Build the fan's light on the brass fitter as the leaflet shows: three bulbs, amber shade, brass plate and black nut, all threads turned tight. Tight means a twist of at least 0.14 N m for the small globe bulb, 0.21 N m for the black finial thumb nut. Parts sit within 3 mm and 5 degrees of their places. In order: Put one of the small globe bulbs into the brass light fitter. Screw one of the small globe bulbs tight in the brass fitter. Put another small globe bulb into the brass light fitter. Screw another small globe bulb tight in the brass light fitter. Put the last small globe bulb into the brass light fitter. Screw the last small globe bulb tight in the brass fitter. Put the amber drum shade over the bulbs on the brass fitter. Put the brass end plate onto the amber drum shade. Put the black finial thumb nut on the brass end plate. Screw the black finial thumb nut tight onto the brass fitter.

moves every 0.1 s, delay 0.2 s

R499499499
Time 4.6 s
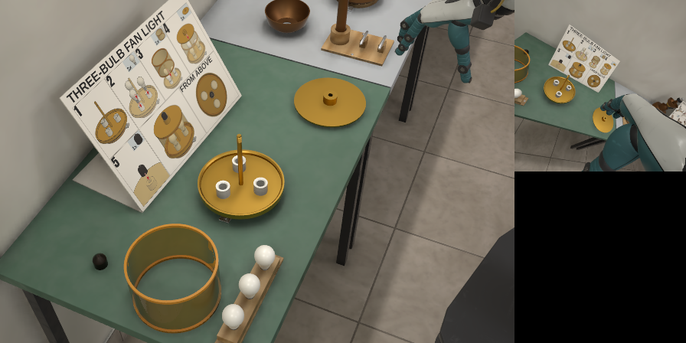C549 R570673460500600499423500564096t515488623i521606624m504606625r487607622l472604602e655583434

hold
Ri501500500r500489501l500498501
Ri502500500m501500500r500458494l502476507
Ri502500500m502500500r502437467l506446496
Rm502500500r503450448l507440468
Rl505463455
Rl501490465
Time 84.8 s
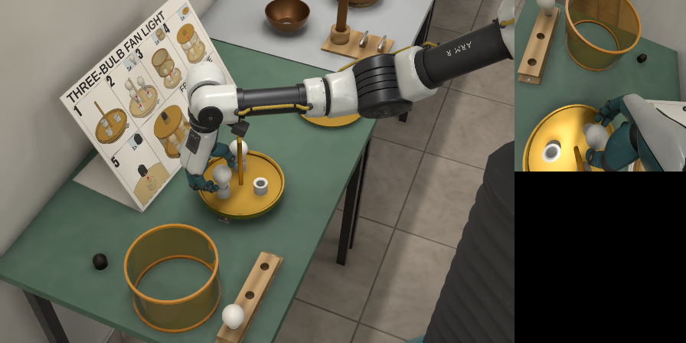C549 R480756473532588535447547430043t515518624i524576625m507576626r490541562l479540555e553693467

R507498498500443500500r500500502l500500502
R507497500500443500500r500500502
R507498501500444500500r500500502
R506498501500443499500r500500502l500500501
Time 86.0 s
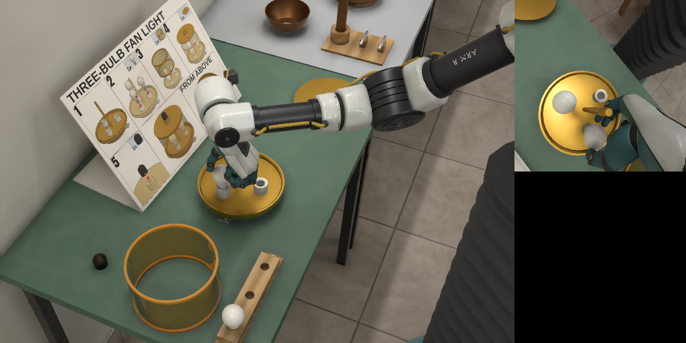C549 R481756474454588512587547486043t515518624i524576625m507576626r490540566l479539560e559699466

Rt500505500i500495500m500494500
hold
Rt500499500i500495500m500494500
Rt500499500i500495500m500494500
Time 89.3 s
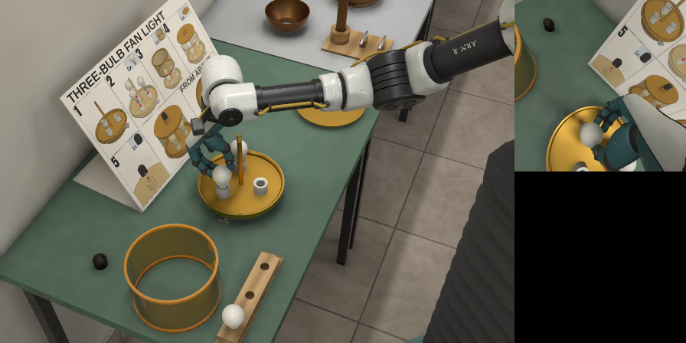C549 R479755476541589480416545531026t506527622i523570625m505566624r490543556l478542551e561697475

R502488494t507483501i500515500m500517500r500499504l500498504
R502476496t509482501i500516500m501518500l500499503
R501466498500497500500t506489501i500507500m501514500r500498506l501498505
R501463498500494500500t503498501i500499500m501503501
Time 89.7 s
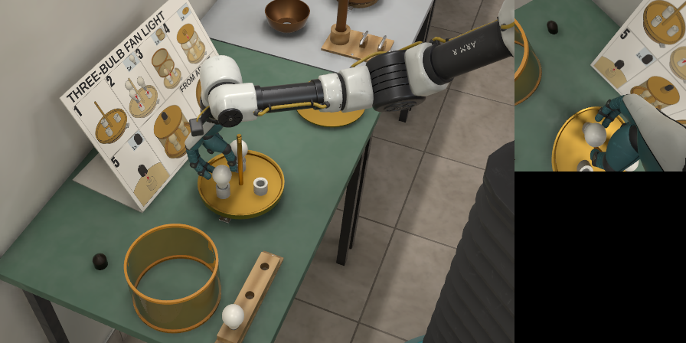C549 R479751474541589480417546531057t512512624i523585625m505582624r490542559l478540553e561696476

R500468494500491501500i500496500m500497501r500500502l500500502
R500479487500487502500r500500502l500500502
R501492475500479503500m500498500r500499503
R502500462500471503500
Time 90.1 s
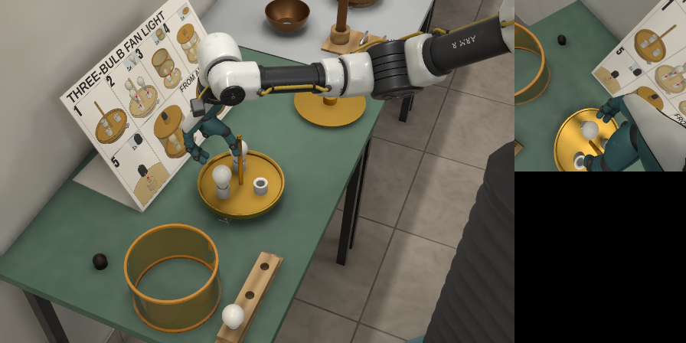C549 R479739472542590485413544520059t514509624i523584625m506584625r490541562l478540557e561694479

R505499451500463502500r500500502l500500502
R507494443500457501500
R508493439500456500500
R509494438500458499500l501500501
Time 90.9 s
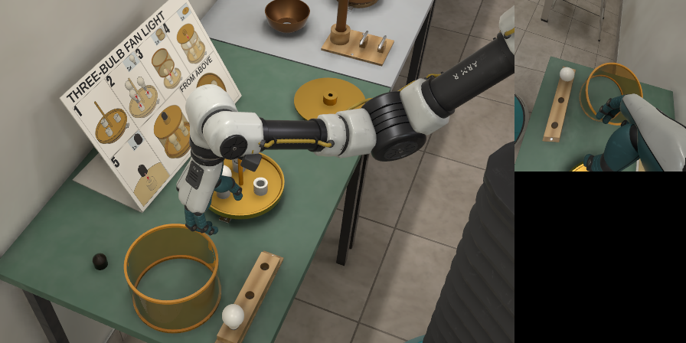C549 R483738429531590531443544430059t514510625i523583625m506584625r490540566l479539560e556701444

R510512443502467499500
R509517445502469500500
R508522455501474500500
R506526466501480500500
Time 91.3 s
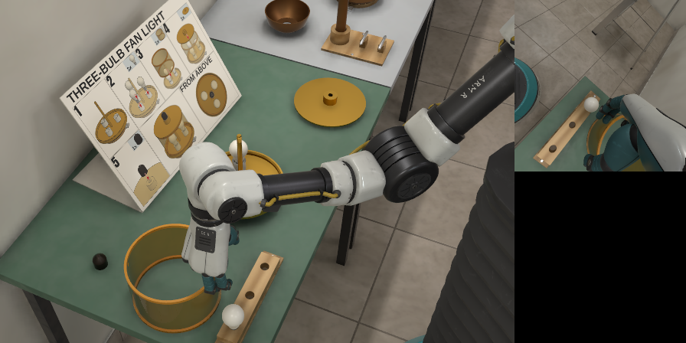C549 R486744405514588545483547413059t514510625i523583625m506584625r490540566l479539560e557698423

R504525481500489501500
R502520493500496501500
R501511499
R501502500
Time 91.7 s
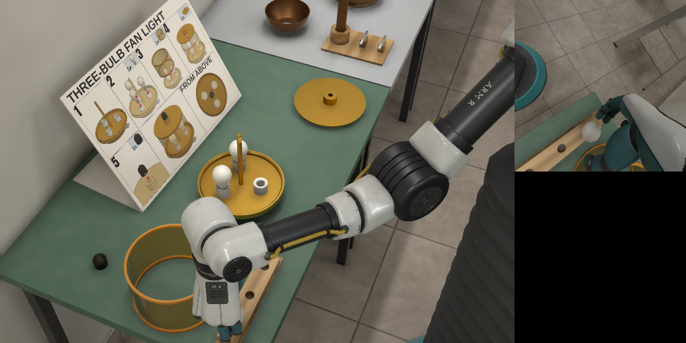C549 R488755396505588548500548412059t514510625i523583625m506584625r490540566l479539560e557695415

hold
hold
R501502500t501504500i500495500m500495500
R500507501499500500500
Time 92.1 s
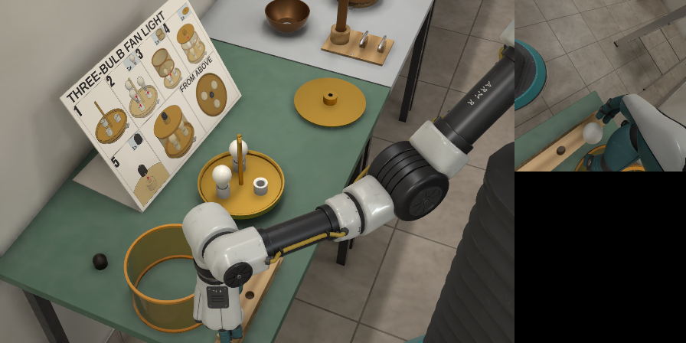C549 R488756396505588547500547412059t514510625i523583625m506584625r490540566l479539560e557695415

R499510501t500504500i500495500m500495500
R500511500t500504500i500495500m500495500
R501511499t500504500i500495500m500495500
R502509499t500504500i500495500m500495500
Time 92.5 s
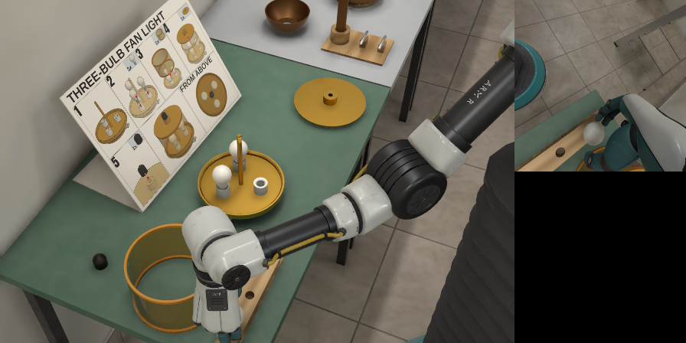C549 R487760396505588547500547412048t515514625i523577625m506577625r490540566l479539560e556694416

R501504499t500504500i500495500m500495500
Rt500504500i500495500m500495500
R501498500t500505500i500495500m500495500
Rt500500499i500495500m500499500
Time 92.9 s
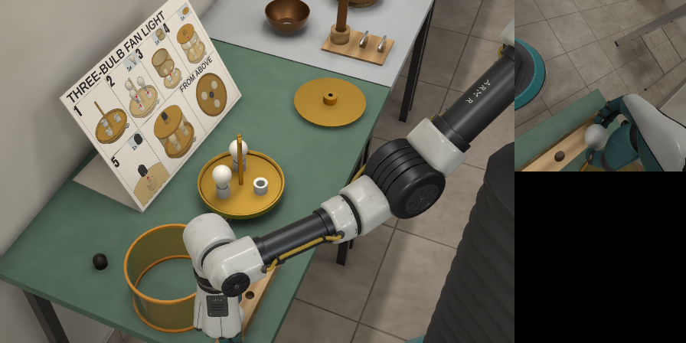C549 R487763396505588547500547412037t515519625i523571625m506571625r490540566l479539560e555693415

Rt500505499i500498500m500498499
R501497500t501514498i500496499m500495498r500500498l500500498
R501489500t502521496i499493498m500491497r500500497
R501480500t502521495i499491497r500500497l501500497
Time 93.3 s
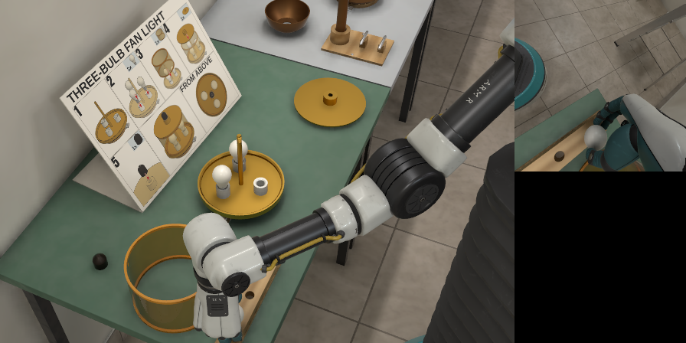C549 R487763396505588547500547412035t515520624i524569626m506570625r490540565l479539559e555694416

R502476500500499500500t501521495i499489497m500488496r500500497
R503476502500497500500r500500497l501500498
R506478513501490501500r500500497l500500498
R509482527501482503500r500500497l500500498
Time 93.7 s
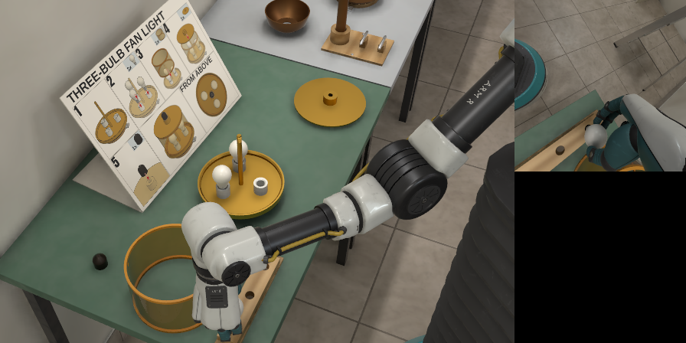C549 R487755396504589546502546411033t515521624i524569625m507570625r490540562l479539556e557695416

R514488542501474504500
R516491554502469505500t502520495r500501497l500501498
R517495560501467505500
R517497561500467505500
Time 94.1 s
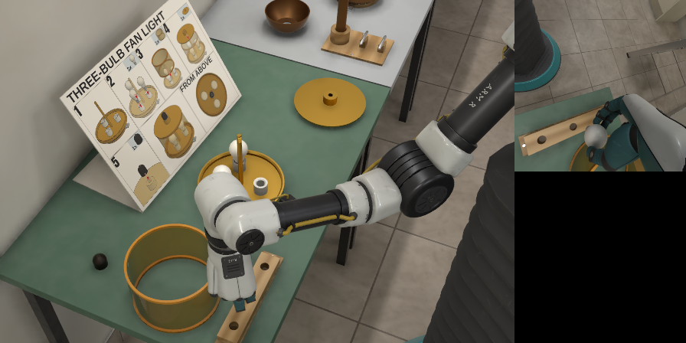C549 R491749413482587545529549418033t515521624i524569625m507570625r490540559l479540554e565705427

R516501563500466504500r499501499l500501498
R515503563500466502500
R513502562501464500500
R511499562502461498500r500502499l500501499
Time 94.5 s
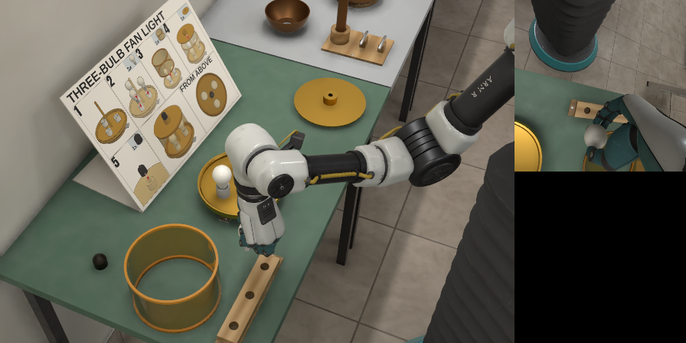C549 R496750438458586529562551440033t515521624i524569625m507570625r490541557l478541551e573711453

R509494562504458496500
R507489561505456496500
R506489553506459496500
R504492542506466497500
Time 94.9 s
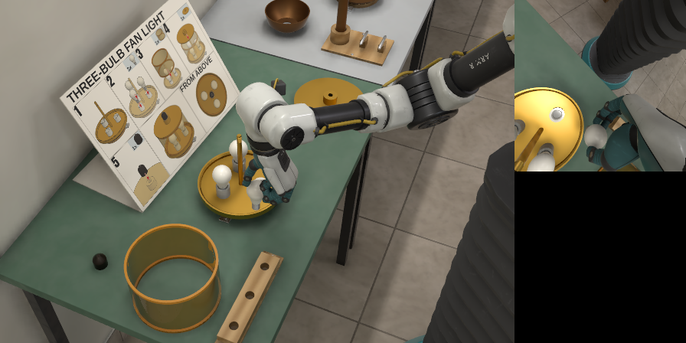C549 R500748464450587505586550489033t515521624i524569625m507570625r490543556l478542551e576703481

R503500526504477499500
R501506513502488500500
R501506503
hold
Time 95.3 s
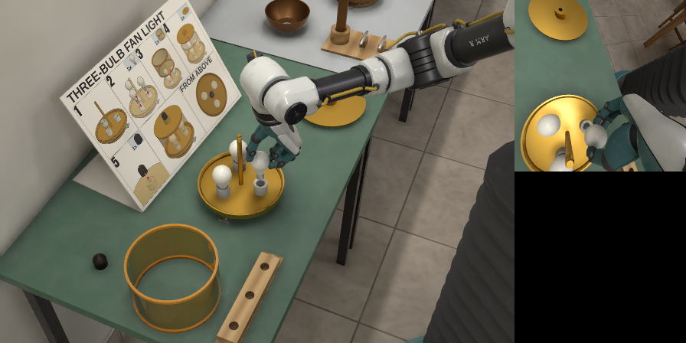C549 R501748477453588492585548523033t515521624i524569625m507570625r490543556l478542551e578698491

Rt503521495i498489497
hold
R500498500
hold
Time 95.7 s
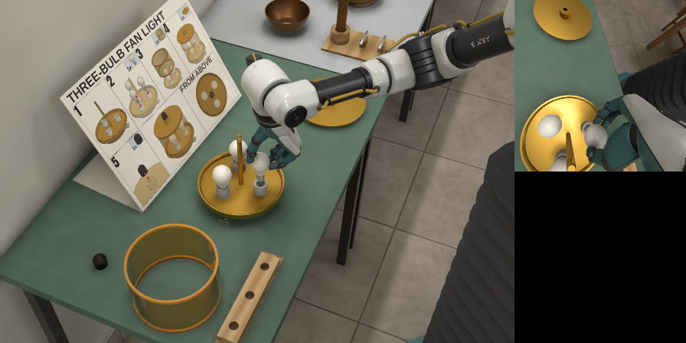C549 R501749476453588492585548524033t516521624i524569625m507570625r490543556l478542551e579698491

R500499499501500500500t502523494i498488497m499488496
R501499498502500502500
R502501498t502524494
R502504498
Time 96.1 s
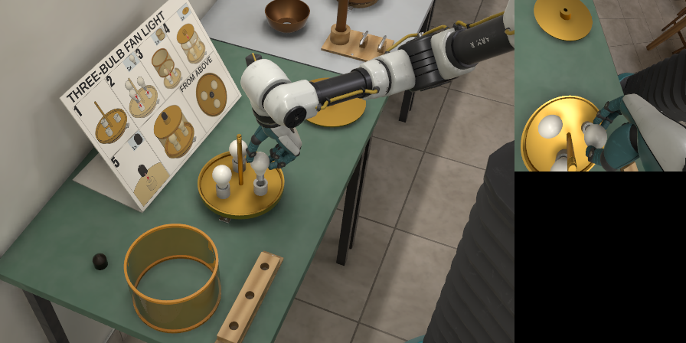C549 R501749477452588493584548524033t516521624i524569625m506569625r490543556l478542551e579699490

R501506499
R500507499
R500507499
R500507499
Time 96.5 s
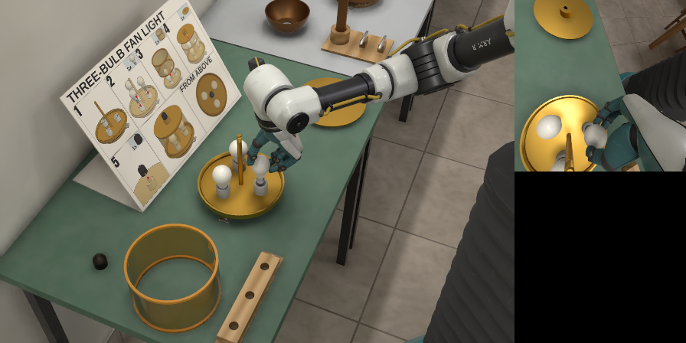C549 R501752476452587493584549524033t516521624i524569625m506569625r490543556l478542551e580700489

R501505499500506501500
R501502497500517501500t501524494
R500500496500531500500
R498500494500545500500
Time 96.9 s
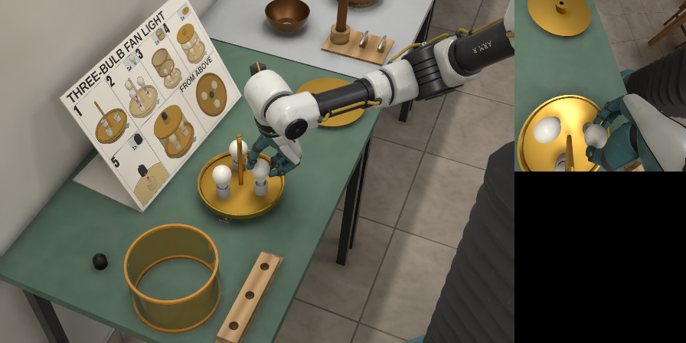C549 R501754476450587498586549515033t516521625i524569625m506569625r490543556l478542551e580701487

R497500494500553500500
R496500494500556500500
R495500495500556500500
R494500496500556500500
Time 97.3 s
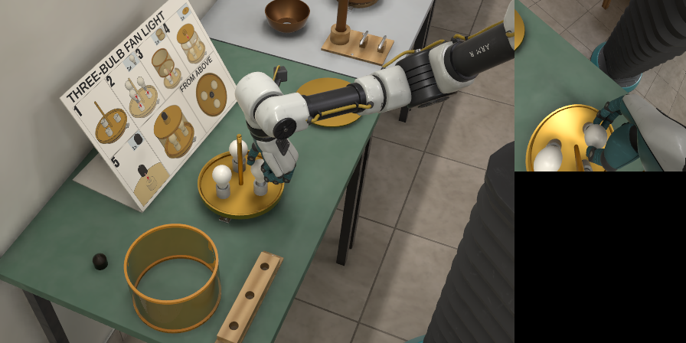C549 R501754475461587531575549456033t516521624i524569625m506569625r490543556l478542551e575702482

R493500497500556500500
R493500499501556501500
R493499500501557501500
R493499502500555501500
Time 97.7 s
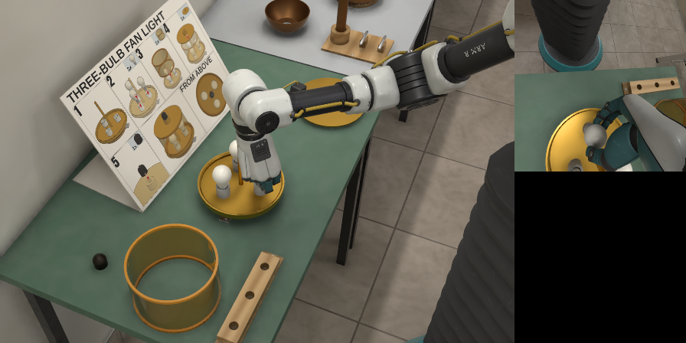C549 R500754475497587550520550415033t516521625i524569625m506569625r490543556l478542551e571700481

R495499502500544501500
R497499501500523501500t499524494
hold
R500499500
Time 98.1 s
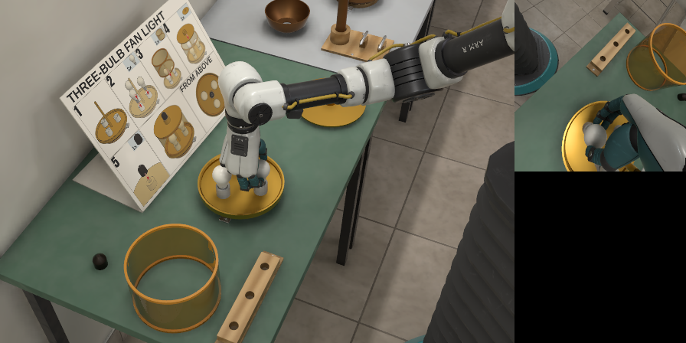C549 R499754475525587543469550419033t517521625i524569625m506569625r490543556l478542551e570698483

hold
Rt499512498i499494499m500494499
Rt501500500i500500501m500499500
Rt500498500i500502500m500502500
Rt500496500i500504500m500504500
R502499500500489500500t499496500i500504500m500505500
